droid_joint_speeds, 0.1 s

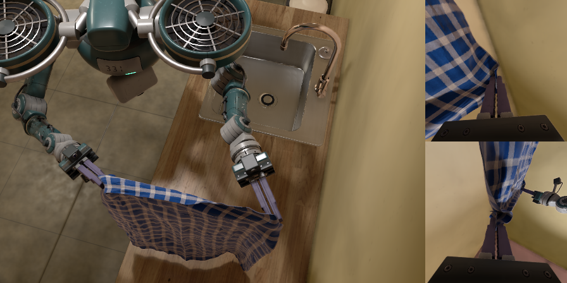R joints 58 23 -46 87 4 0 52, 531 1 585, 64 64 42, -71 71 0, 3. L joints 89 32 -50 47 7 -27 32, 654 365 655, 95 25 17, -29 92 25, 3. Torso joints 804. Camera 873 231 1458, -44 2 -90, 5 100 0

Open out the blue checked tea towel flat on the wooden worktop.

[0.00, 0.00, 0.00, 0.00, 0.00, 0.00, 0.00, 0.93, 0.00, 0.00, 0.00, 0.00, 0.00, 0.00, 0.00, 0.94, 0.000]
